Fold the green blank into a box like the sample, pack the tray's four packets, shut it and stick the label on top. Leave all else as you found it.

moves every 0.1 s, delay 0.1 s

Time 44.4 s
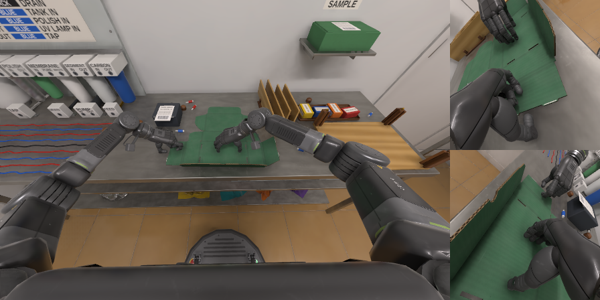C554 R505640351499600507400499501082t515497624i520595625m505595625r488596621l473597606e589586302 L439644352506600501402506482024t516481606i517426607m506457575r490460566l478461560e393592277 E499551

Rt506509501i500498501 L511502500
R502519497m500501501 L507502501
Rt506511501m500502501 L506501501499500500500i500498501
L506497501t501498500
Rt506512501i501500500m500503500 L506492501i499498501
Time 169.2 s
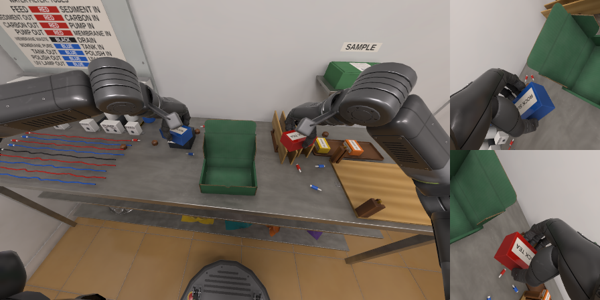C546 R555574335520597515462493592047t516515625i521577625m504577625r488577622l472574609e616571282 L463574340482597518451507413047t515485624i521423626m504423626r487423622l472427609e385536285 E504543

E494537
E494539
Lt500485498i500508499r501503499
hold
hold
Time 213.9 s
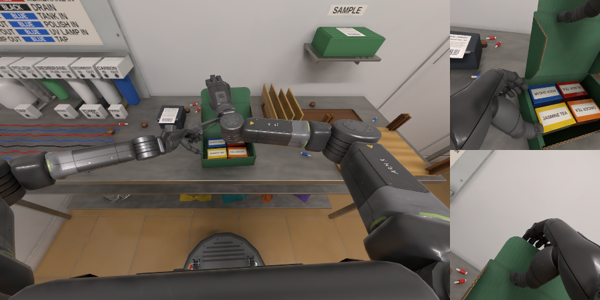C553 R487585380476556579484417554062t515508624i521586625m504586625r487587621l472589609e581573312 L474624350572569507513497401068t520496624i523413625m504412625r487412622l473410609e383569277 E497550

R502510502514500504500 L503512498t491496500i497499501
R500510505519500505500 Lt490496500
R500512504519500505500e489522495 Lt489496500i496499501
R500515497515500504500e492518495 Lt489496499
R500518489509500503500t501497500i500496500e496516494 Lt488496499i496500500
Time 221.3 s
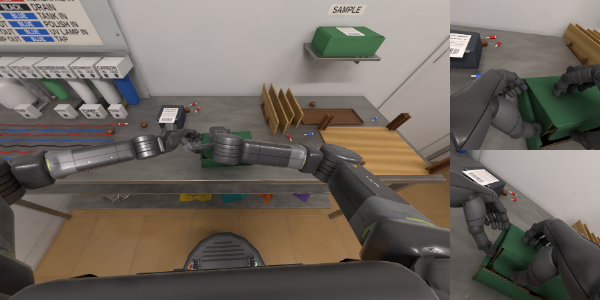C553 R490617343486597521489477597056t515511625i521581625m504584625r487581621l473580609e578590306 L474624350572569507514496401067t517494625i521413625m504412625r487412622l473410609e383569277 E497550

R502503496485500499500
R501503495484500499500m500496500
R501506493484500499500t500502500l499501500 Lt483487497
R501510491486500499500t499498500i500501500r500501500l499503500
R502513492488501499500t499495500i500502500l500504500
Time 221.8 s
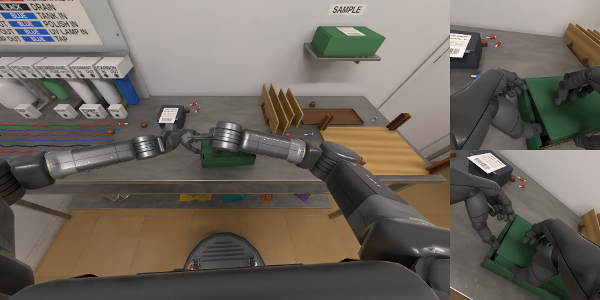C553 R490619340488599500488498599051t516517624i521580625m504586625r487581621l473580609e576589307 L474624350572569507514496401067t517495625i521413625m504413625r487412622l473410609e383569277 E497550

R501513494490500499500 Lt483487497
R501511497493500500500m499494500r500501500
R501502500 L499512500t483487498i498503501m501501500
R503489501499500500500m500497501e502492504 L491498503500501503500
R505475501500498499500t500502500i500498500r500498500l500499500e503485507 L482481506501502505500t484486498i498505501m501503500r500502500l500501500e492471497
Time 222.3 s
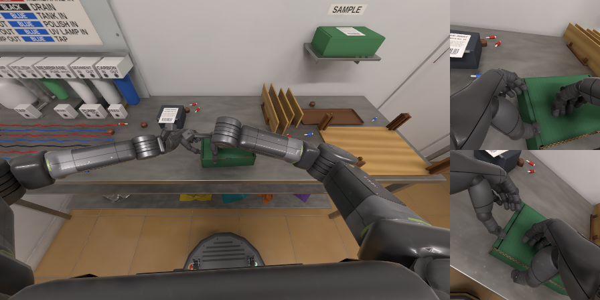C553 R490622337489599488488511599054t515512625i521581625m504582625r487582621l473584609e575590306 L474624350572569507514496401065t516493624i521414625m504413626r487412622l473410609e383568277 E497550

R514465503503493498500t500504500m501500500e512479506 L480470505504506508500t489491499i500503500m500502500e491461497
R524465502505488497500t500508499i500496500m500499499r500497500l500497500e524479502 L486466498506510510500t509504501i501500499m499502499r500503500l500503500e493459497
R533466501506485496500t500501500i500499500m500499500e533478499 L490471492507512513500t513508502i502499499
R536466501506484495500t500504500i500497500m500497500r500497500l500497500 L493473491507512514500t511506502i501500500m499502500r500503500l500503500
R536467502507483495500t500499500i500498500m500499500r500499500l500499500 L493474492507512514500
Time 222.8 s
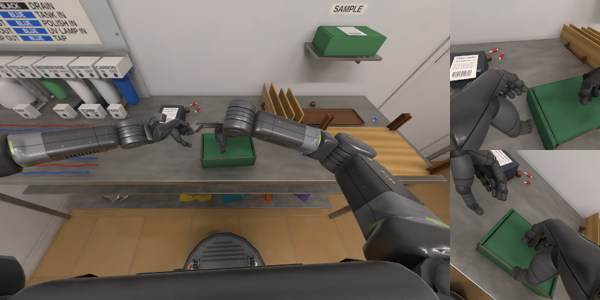C553 R499608337495600492475507597046t515518624i521578625m504579625r487579621l473581609e584581307 L466612349562578504503503400054t509486624i520417625m504416625r487415622l473414609e379552274 E497550

R536468502507483495500t500501500r500497500l500497500 L492475492506512514500t502499500i500502500m500502500l500503500
R536468502507483495500t500506500i500497500m500498500 L492475492506513514500i500501500m500501500r500503500
R536468502507483495500t500503500i500497500m500496500r500496500l499497500 L493475492506513514500t501493499i500503500m500501500r500504500l500503500
R536468502507483495500t500499500i500499500m499500500 L493475492507513514500t501498500m500503500
R536468502506483495500t500504499i500497500m500499500r500497500l500497500 L493475491507512514500t501496500i500503500m500502500r500503500l500503500e498485491
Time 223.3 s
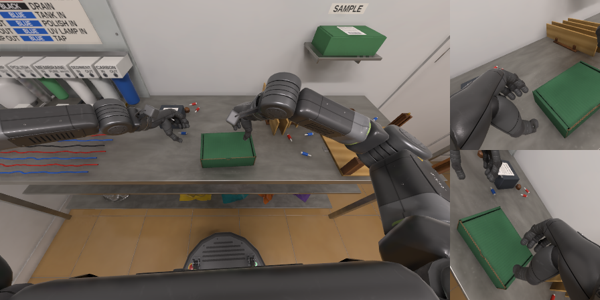C553 R517592339504600504448499586039t515521624i521574625m504576625r487575621l473577609e601570302 L461600345542591502480511403052t515486624i521419626m504418625r487419622l473418609e378537271 E497550

R536468502506483495500t500501500i500498500m500499500r500499500l500499500 L493475491506512514500t500499500e497489491
R537467502507483495500i500499500m500499500r500497500l500497500 L492475491506513514500r500504500l500503500e498487491
R537468501507483495500t500504500i500497500m500498500l500497500 L492475492506513514500t500495500i500504500m500502500r500503500
R535470501507484495500t500502500i500498500m500496500 L492476491507513514500t500497500i500505500m500504500r500504500l500503500
R523479501504489496500t500501500m500495500 L492476491507513514500m500505500r500502500
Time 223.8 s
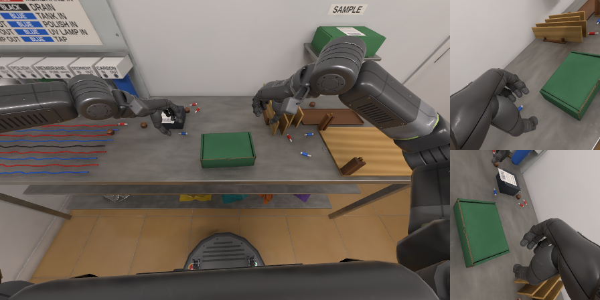C553 R535577341509598518425495566035t515523624i521572625m504575625r487571621l472574609e616562292 L456589342520598505457514411045t515482624i521423626m504420625r487424622l473422609e377530267 E497550

R510490500502495498500t500503500i500498500m500499500 L492476491507512514500t500498500i500503500m500505500r500503500l500503500
Rt500499500i500499500m500499500 L492476491506512514500t499500500m500500499
Rm500499500 L491476491506512514500t500495499i500504499m500500499r500503500l500503500
Ri500501500 L492476491506513514500t500498500i500502500m500504500
L492477491506512513500t500497500i500502500m500501501
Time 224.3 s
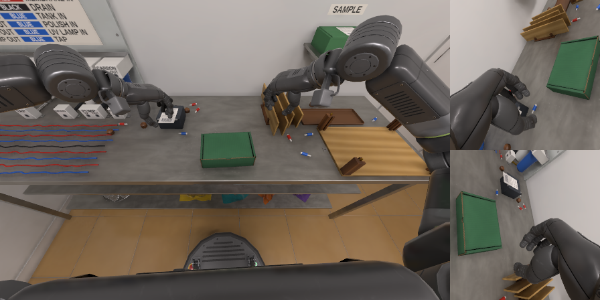C553 R541571342510597523419495558031t515524624i521569625m504571625r487570621l473573609e619560289 L451577338498599515436510424036t515478624i521429625m504425624r487428622l473426609e376526262 E497550

L495484494504508509500t500501501i500500501e501491494
Li500501500m500500501
L500499499t500501500i501500500m500503500
L500499500500500500500t500499500
Li500499500
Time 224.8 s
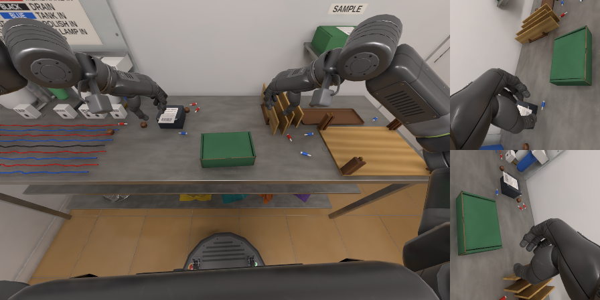C553 R541571342510597523419495559032t515523624i521570625m504570625r487570621l473573609e619560289 L448571336487597521427505432033t515477625i521431626m504428626r487429622l473427609e376522260 E497550

hold
hold
R500499498 L500500500
R500499497
hold
hold
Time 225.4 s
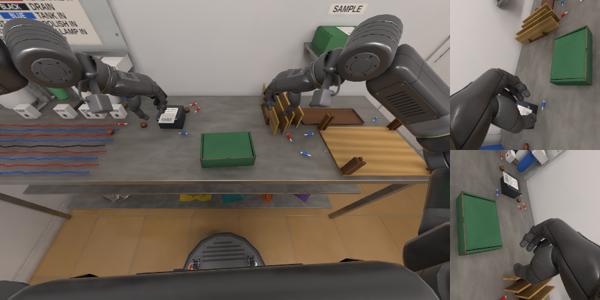C553 R541571342510597523419495559032t515523624i521570625m504570625r487570621l473573609e619560289 L448571336487597521427505432031t515476625i521430626m504429625r487429622l473427609e377522260 E497550

L501499499
hold
L499501502501499499500
L494509513504494495500
L490518524507488490500
L487524531508485488500
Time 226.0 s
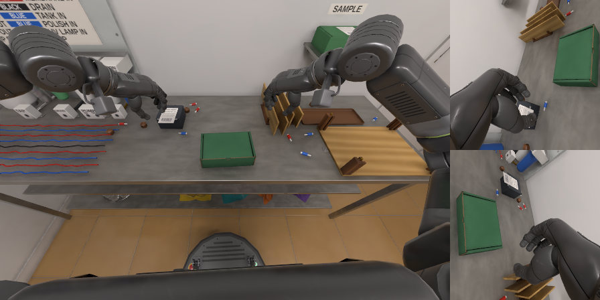C553 R541571342510597523419495559032t515523624i521570625m504570625r487570621l473573609e619560289 L447573339490597524431510429031t515476625i521430626m504429625r487429622l473427609e376524260 E497550

L487524532509485488500
L487524532509485488500
L488524530509486488500
L488524530509486488500
L488523530510485488500
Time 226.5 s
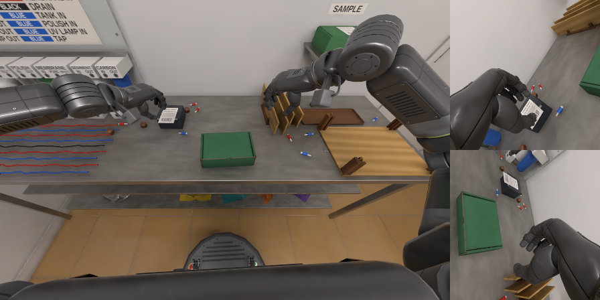C553 R541571342510597523419495559032t515523624i521570625m504570625r487570621l473573609e619560289 L441586356503593537455534417031t515476625i521430626m504429625r487429622l473427609e374534263 E497550

L488524529510485488500
L487525526510486489500
L487527521511487491500
L488529515512487493500e503537504
L488533508513488495500
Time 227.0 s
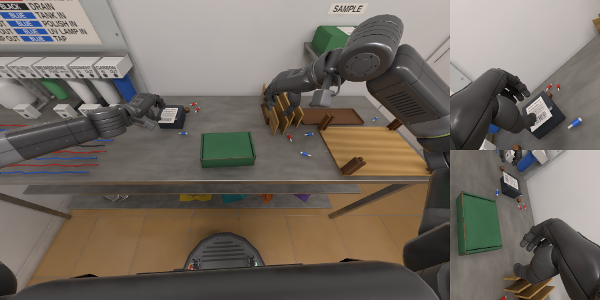C553 R541571341510597523419495559032t515523624i521570625m504570625r487570621l473573609e620560289 L435599369508584553483553417031t515476625i521430626m504429625r487429622l473427609e374552267 E497550

L488534502514489497500
R500499499 L487536498514490498500
L489533497514491498500
L493521497
L498507498504498500500
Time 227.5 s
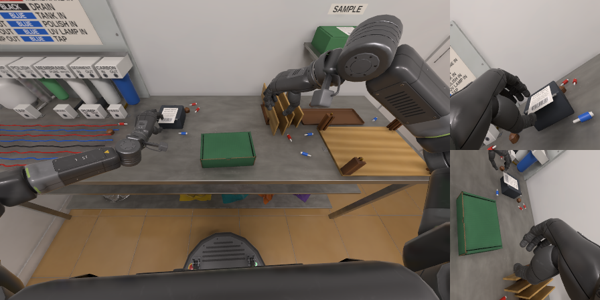C553 R541571342510597523419495559032t515523624i521570625m504570625r487570621l473573609e619560289 L429616371501570571500571430031t515476625i521430626m504429625r487429622l473427609e377571266 E497550

hold
hold
Rt500499500i500501500m500501500r500501500l500501500 L501500502i500501500m500501500r500501500l500501500
R502502502499499500500 L500511514e508505511
R503506505498497501500t500499500i500501500m500502500r500502500l500502500 L500522527m500501500e516511520
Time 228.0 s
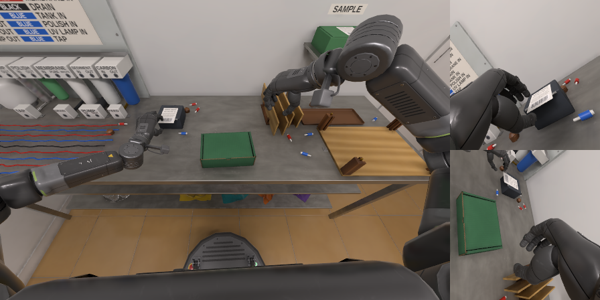C553 R541571342510597523419495558032t515523624i521571625m504571625r487571621l473573609e619560289 L428617372500569572500572431031t515476625i521430626m504430625r487430622l473428609e377573266 E497550

R504508507497497501500i500501500 L501519530
R505508507497497501500t500498500i500502500r500502500l500502500 L501508526
R505507507497497501500m500501500l500501500 L500500522t500499500
R504507506497497501500t500498500m500502500l500501500 L500498519t500496500i500504500m500503500r500503500l500503500
R504507506498497501500i500501500m500501500l500501500 L501498512t500494500i500506500m500505500r500505500l500505500
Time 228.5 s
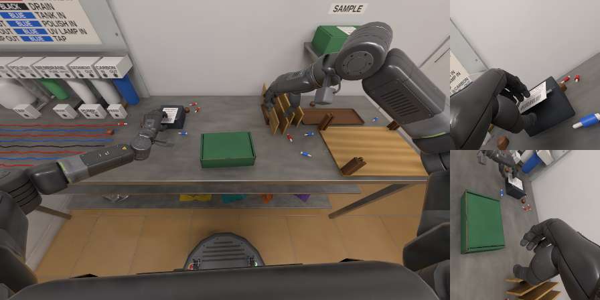C553 R543575345508598518416497554036t515521624i521573625m504573625r487573621l473575609e620561288 L428623385500569572500572431030t515476625i521431626m504431625r487430622l473428609e384577274 E497550

R503508506497497501500t500498500i500502500m500502500r500502500l500502500 Lt500494500i500506500m500505500r500505500
R504508506497497500500m500501500 Lt500495500i500506500m500505500r500505500l500505500
R504507507497497500500t500498500m500502500l500502500 Lt500495500i500506500m500505500r500505500l500504500
R504507507498497501500i500501500m500501500 Lt500495500i500506500m500505500r500505500l500504500
R503507507498497501500t500498500i500501500m500502500r500501500 Lt500495500i500506500m500505500r500506500l500504500
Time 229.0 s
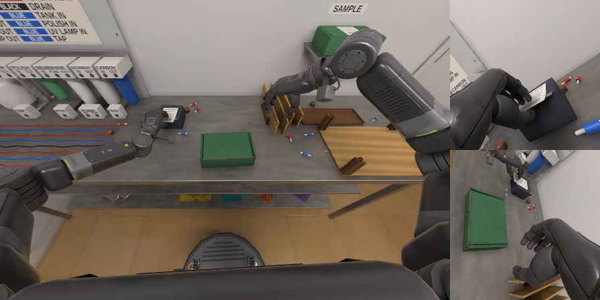C553 R544579349506599513413499550041t515519624i521575625m504575625r487575621l473578609e619563289 L428623387500569572500572431012t515467625i521441626m504439625r487439622l473436609e386578276 E497550

R503507506497497501500i500501500m500501500l500501500 Lt500495500i500506500m500505500r500506500l500504500
R503508506497497501500i500502500m500501500r500502500l500502500 L500498499t500495500i500506500m500505500r500506500l500504500
R504508507497497501500m500501500 Lt500498500i500502499m500505500r500506500l500504500
R504507506498498500500 L500498500t500498499i500504498m500501499r500505500l500505500
R503504504499499500500 L500495503t500490496i499508497m500502498r500506500l500509500
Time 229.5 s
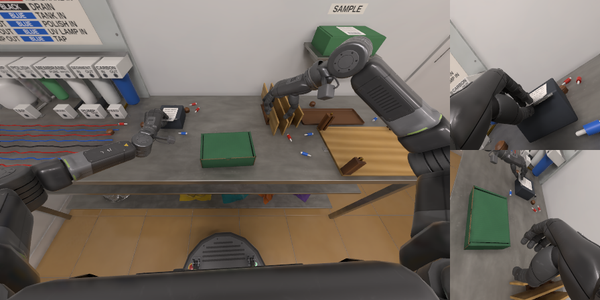C553 R546584352504600509411499545045t515517624i521577625m504577625r487577621l473580609e618565290 L428623387500569572500572431002t515463625i521446627m504445626r487448622l473442609e386578276 E497550

L500491507499500500500t502481493i499510496m500503498r501503499
L500485512496499500500t502477491i499511495m500505498r501504498
L500479517493499500500i499509496r501504498e504477514
L499470520495500500500i500506497m500502499r500502499e504474515
L500466518r500501500e502476511
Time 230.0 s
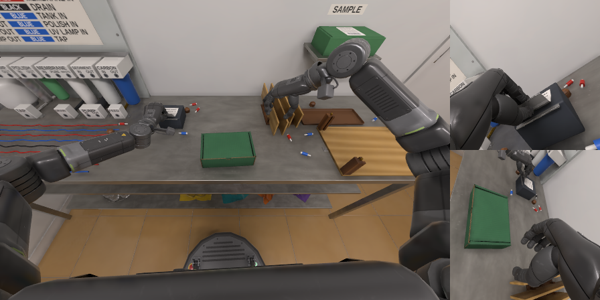C553 R546585354504600508411500545045t515517624i521577625m504577625r487577621l473580609e617566291 L428616393500574568501568426000t514461624i520452625m504449624r488453621l473450609e386574280 E497550

R500500500 L502460507501501500500t504479491e496478503
L504449495503501500500t504478491m501504498
L511454481502504500500r500501499
L520465471501509500500
L528476466499512501500
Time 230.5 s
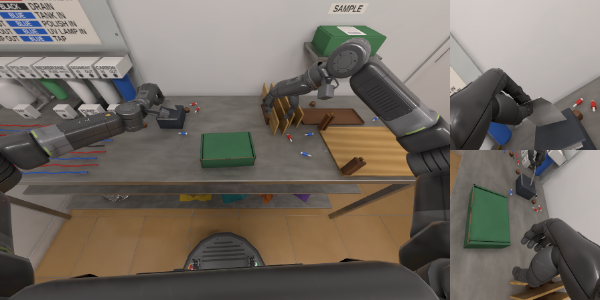C553 R546585353504600508411500545045t515517624i521577625m504577625r487577621l473580609e617566290 L431596391503573569498569427000t515461624i521452625m505448624r488454620l473450609e384561279 E497550

L533481464498513501500e489484488
L536483462498514500500e490485488
L535484461498514500500i499505497m500505497e491487488
L534483461498514500500e493487490
L535484461498514501500e494486492
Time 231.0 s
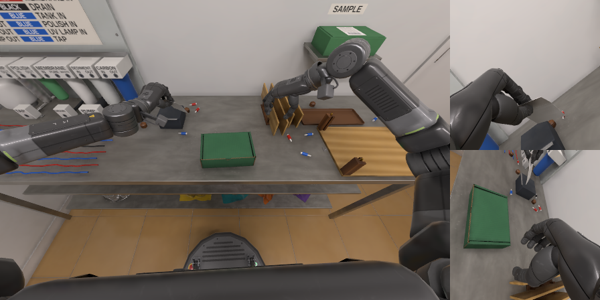C553 R546585353504600508411500545045t515517624i521577625m504577625r487577621l473580609e617566290 L448587373517574565481567428000t515461624i521452625m505448624r488454620l473450609e378555273 E497550

L535484461498515501500e496486494
L533484464498514500500e498486496
L521489476498509500500e498490497
hold
hold
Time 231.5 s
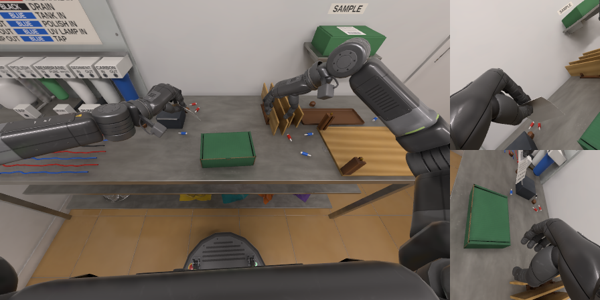C553 R546585353504600508411500545045t515517624i521577625m504577625r487577621l473580609e617566290 L463581358529577558466564431000t515460624i521452625m505448624r488454620l473450609e376548270 E497550

hold
hold
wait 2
Lt505478491i499505498m500506497
R500498499
hold
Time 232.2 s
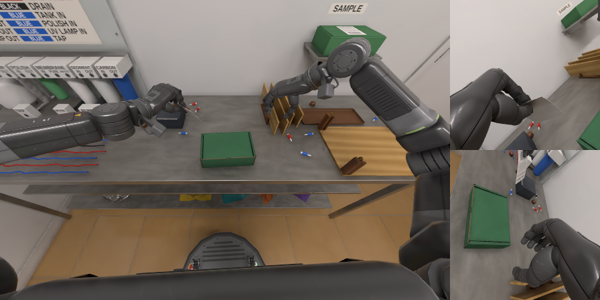C553 R546584353504600508411500545045t515517624i521577625m504577625r487577621l473580609e617566290 L463581358529577557466564431000t515460624i521451625m505448624r488454620l473450609e376548270 E497550

hold
R500499498
hold
B499496504
B495486516
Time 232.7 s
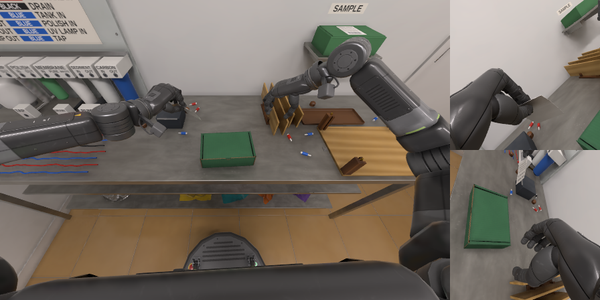C553 R546584353504600508411500545045t515517624i521577625m504577625r487577621l473580609e617566290 L463581358529577557466564431000t515460624i520451625m504448623r488454620l473450609e376548270 E497550

B489471533
L505497497 B485458548
B482449557
B482445560
B482447558
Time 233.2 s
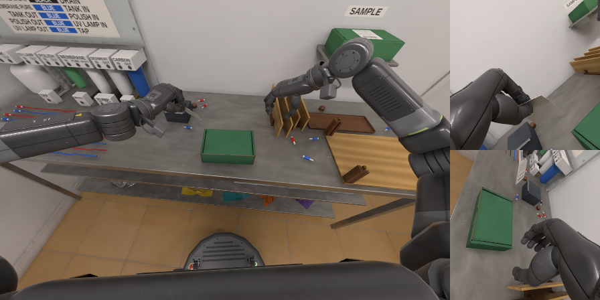C553 R547584353504600508411500545045t515517624i521577625m504577625r487577621l473580609e619566289 L464581357529577557466564431000t515460624i520451625m504448623r488454620l473450609e377547270 E497550

B485455551
B489469537
Lt505479491i500505498m500507496 B494484520
hold
hold
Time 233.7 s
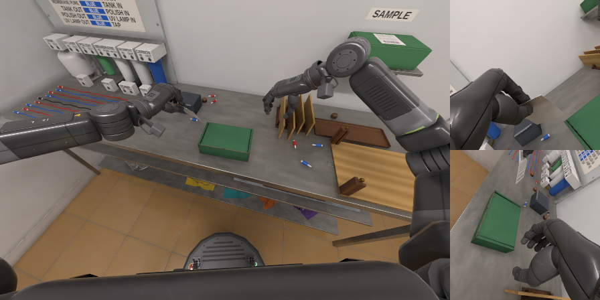C553 R545584353503600508411499545045t515517624i521577625m504577625r487577621l473580609e615566291 L462580358528577558466564431000t515460624i521451625m504448623r488454620l473450609e374548270 E497550

hold
hold
hold
hold
hold
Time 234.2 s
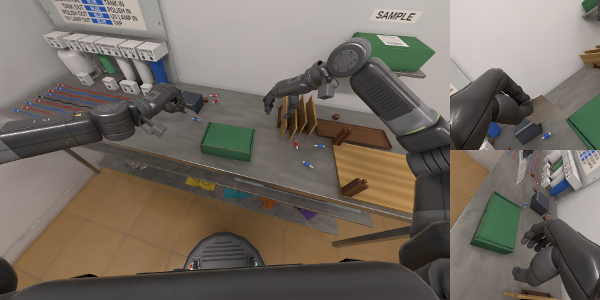C553 R546584353504600508411500545045t515517624i521577625m504577625r487577621l473580609e617566290 L463581358529577557466564431000t515460624i521451625m504449623r488454620l473450609e376548270 E497550

hold
L499499499
E497497
E491492
E488489
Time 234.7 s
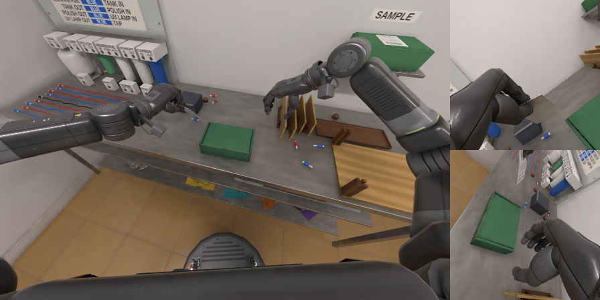C553 R546584353504600508411500545045t515517624i521577625m504577625r487577621l473580609e617566290 L463581358529577557466564431000t515460624i521451625m504449623r488454620l473450609e376548270 E497550

hold
hold
hold
hold
hold
hold
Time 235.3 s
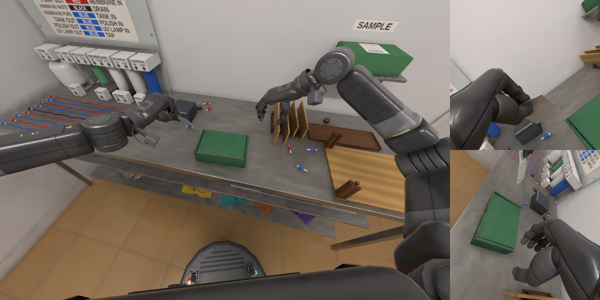C551 R541585354503600508409500541045t515517624i521577625m504577625r487577621l473580609e615566294 L458582355526577558469564430000t515460624i521451625m504449623r488454620l473450609e374548264 E495548

Lt504480491i500504498
R499501500 L508501502501499500500m501507496
R496507503498498499500 L527507509502496499500t504479491
R494512507497496498500 L546513515503493499500e534518548
R492515510496495498500 L556516519504491499500e544522555
R493515510496495498500 L556516520505490499500e550522552
R492515508497495498500 L555515518505490498500e555524546
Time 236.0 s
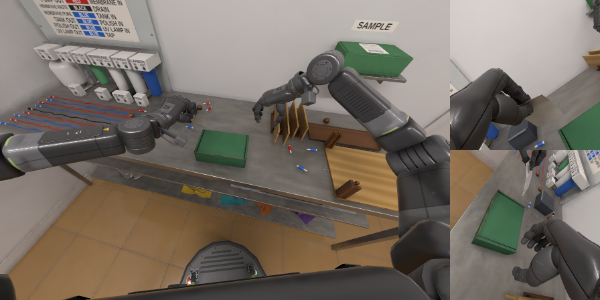C551 R539589357505600505407503537045t515517624i521577625m504577625r487577621l473580609e611568297 L472586361522574563475567430000t515460624i522451625m504449623r488454620l473450609e385554279 E495548

R491514507497496498500 L552516515505491498500e557525539
R491514507497496498500 L545522511504493499500e550527528
R491514508496496498500 L535527506e540526518
R491514509497495499500 L521527501501498500500e525521508
R491514508497495498500 L509522497e512515502
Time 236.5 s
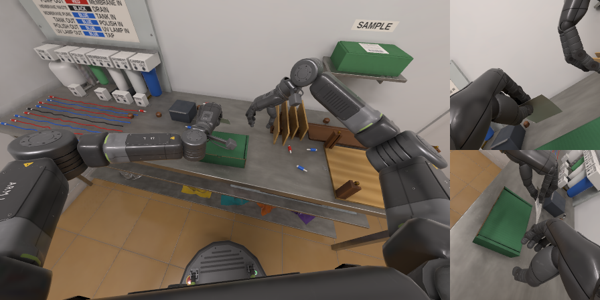C551 R535597361508600499405508529045t515517624i521577625m504577625r487577621l473580609e603570302 L496597369515570570486572432000t515460624i522451625m504449623r488454620l473450609e410567297 E495548

R491514508497496498500 L502515496e504510499
R489515507497496498500 L499511493e500508498
R484516507497496498500 L497510485e496508496
R477516505498497499500 L495513478e493510494
R467517503499498499500 L494517475e493513493
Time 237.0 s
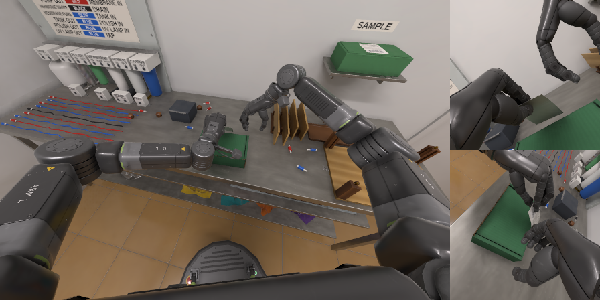C551 R530606365512599494403513521045t515517624i521577625m504577625r487577621l473580609e595572307 L498605366514570570486572432000t515460624i522451625m504449623r488454620l473450609e412573297 E495548

R458519500499499499500 L494521476e493515492
R451520498 L496524479e497516493
R453519497 L497525482e499516493
R466518497 L497526485e500516493
R480515497 L498523488i499504498m501508495e500514494
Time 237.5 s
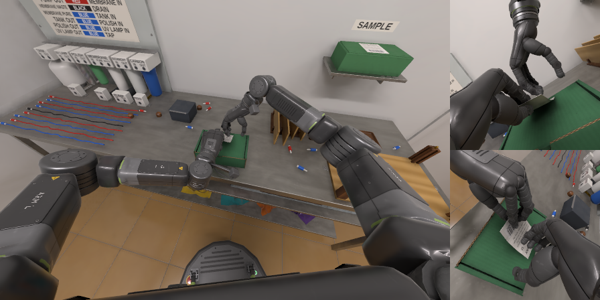C551 R510615365513599492403514519045t515517624i521577625m504577625r487577621l473580609e580575312 L497616356514570570486572432000t515460624i522451625m504449623r488454620l473450609e411580293 E495548

R492514497 L499513494
R497513497
R500512498
R500510498
R500507498
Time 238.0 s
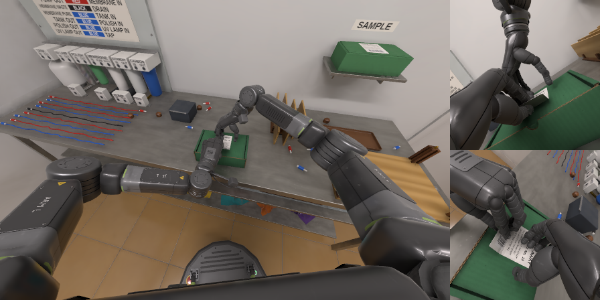C551 R504623364513599492403514519044t515517624i521577625m504577625r487577621l473580609e576579312 L496622353514570570486572432000t515460624i521450625m504450622r488454620l473450609e410584291 E495548

Lt502487495i500503499m500504498
R502506498 L500497499t500498499i500501500m500501500r500501500
Rm500503501 L500496499t500501500i500499500m500499500r500499500l500499500
Ri500503501m500504502 L500495499t500501500i500498501m500498500r500499500l500498500
Ri500504501 L500495498t500501500i500497501m500497500r500498500l500497500
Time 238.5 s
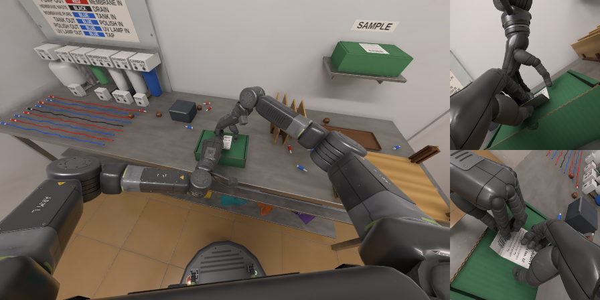C551 R504623365511599493403513519043t515517624i521575625m504575624r487577621l473580609e577579312 L496622353514570570486572432000t515463624i521450625m504450622r487453621l473450609e411583292 E495548

Lt500501499i500494501m500497500r500497500l500497500
Rm500505502 Lt500505499i500489500m500491501r500492500l500490500
Ri500505500 L499496495t500506499i500488500m500491502r500487501
L499496493t500506499i500489500r500488501
Rm500506502 L498497490i500495500m500497502l500494500
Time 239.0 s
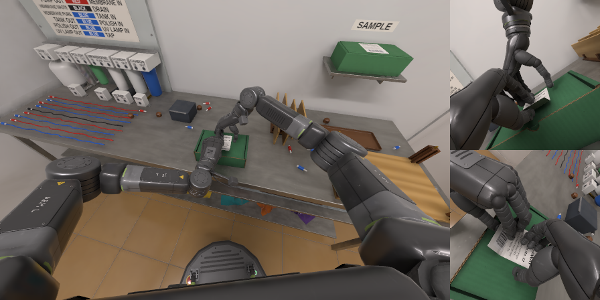C551 R504623364511599493403512519043t515517624i521576625m504575624r487577621l473580609e577579312 L496622353514570570486572432013t516469624i521441626m504440623r487444621l473440609e410583292 E495548

Ri499504501m500506503 L499498489
Rm499507503 L499498489t499502500i500501499m500499501
L499498490t499502500
L499498490
Rm499507502 L499498489
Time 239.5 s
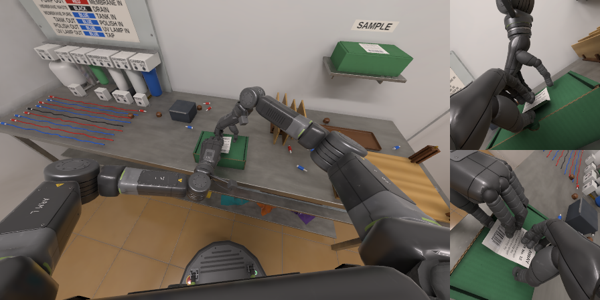C551 R504623364511599493403512519045t515517624i521578626m505576625r487577621l473580609e577579312 L495621350514569571486572432019t515471624i521437625m504437625r488437622l473435609e409584291 E495548

Ri500501500 L499498489e498498500
Rm498508503 L499497488t500502501
L499497489
R503507500499500498500i499500500 L498498492t500501501
Ri500499499 Lt500497500
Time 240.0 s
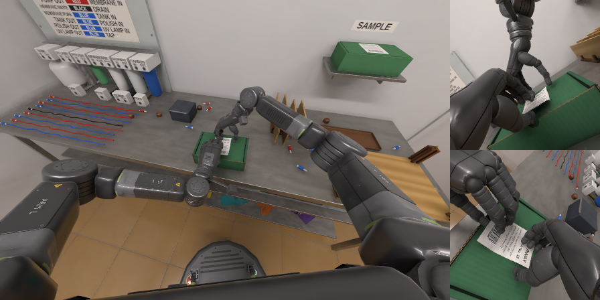C551 R504623364511599493403512519045t515517624i521579626m504576625r487577621l473580609e577580312 L495621346514569571486572432020t515473624i521437625m504437625r488437622l473435609e408584290 E495548

Ri500498499
hold
Ri500499500m499509502
hold
hold
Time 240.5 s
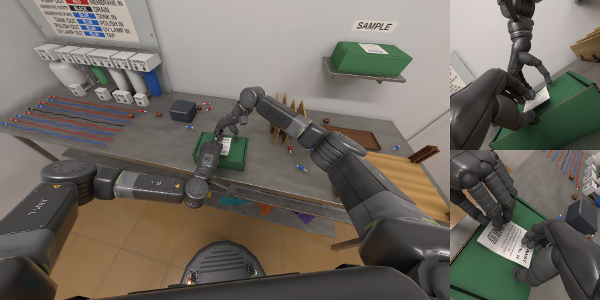C551 R504623365511599493402512518044t515517624i521577625m504576625r487577621l473580609e577580312 L495621345514570570486572432018t515470624i521437625m504437625r488437622l473435609e408584290 E495548

Rm499509503
L500500501
hold
hold
hold
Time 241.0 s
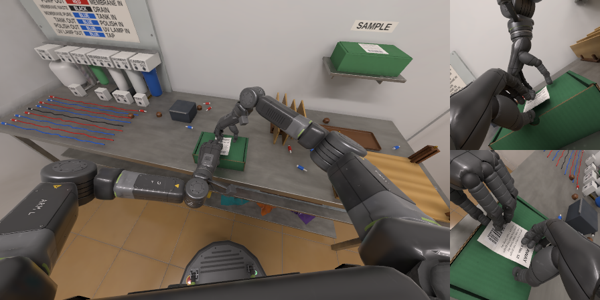C551 R504623365511599493402512519044t515517624i521577625m504577625r487577621l473580609e577580312 L495621346514570570486572432018t515470624i521437625m504437625r488437622l473435609e408584290 E495548

L500498496t500503500i500496500m500496500r500496500l500496500
R503505500 L500497492500501500500t500502500i500497500m500497500r500497500l500497500
R503500499 L500497489t500506500i500494500m500494500r500494500l500494500
R502494497m499509503 L500499489
R499495489497501499500m499508503 L500505493
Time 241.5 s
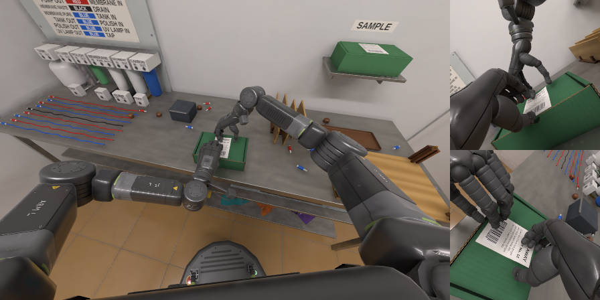C551 R504622364512599493403513519046t515517624i521577625m504579626r487577621l473580609e577579312 L495620342515570570485572432027t515474625i521432625m504432625r487431622l473429609e407585289 E495548

R497498482496501500500 L500510497e502504499
R498506483m501496499 L501514499e503505499
R499511490m501495498 L501514499e503506498
R500512495m501494498 L500514499e502507497
Rm501495499 L500514500e502506498
